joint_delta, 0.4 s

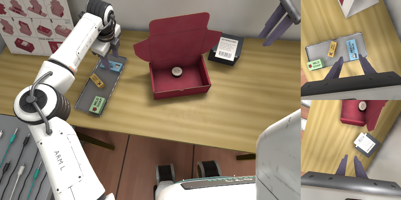R joints 112 35 -96 69 -76 102 -58, 553 -258 203, 2 0 -100, 100 3 2, 26. L joints 100 30 -101 56 -91 89 -94, 628 312 83, 9 17 -98, 87 -49 0, 62. Torso joints 270. Base. Camera 185 133 643, 39 4 -92, -8 -99 -8

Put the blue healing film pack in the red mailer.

R500500500499500500500500 L473447498361497489472500 B500500500
